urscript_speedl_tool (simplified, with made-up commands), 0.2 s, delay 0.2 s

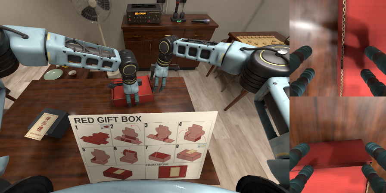R 62 452 429, -16 99 -2, 10 -1 -99, 74, tips 18 -45 131, 19 45 131, -19 44 132, -19 -45 131. L -63 454 342, -2 99 10, -18 -10 98, 70, tips 19 44 131, 19 -43 131, -19 -43 131, -19 43 131. Base. Head 0 53. Camera 543, 0 80 60, 100 0 0

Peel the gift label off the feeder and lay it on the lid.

right: speedl(in_tool([-0.060, -0.021, -0.093, 0.13, -0.04, -0.16]), a=5)
right: rq_move(86)
right: set_thumb([0.000, 0.000, 0.000])
right: set_index([0.000, 0.000, 0.000])
right: set_middle([0.000, 0.000, 0.000])
right: set_ring([0.000, 0.000, 0.000])
left: speedl(in_tool([0.098, 0.137, -0.075, -0.44, 0.00, 0.00]), a=5)
left: rq_move(86)
left: set_thumb([0.000, 0.000, 0.000])
left: set_index([0.000, 0.000, 0.000])
left: set_middle([0.000, 0.000, 0.000])
left: set_ring([0.000, 0.000, 0.000])
set_base([0.000, 0.000, 0.00])
set_head([0.00, 0.00])
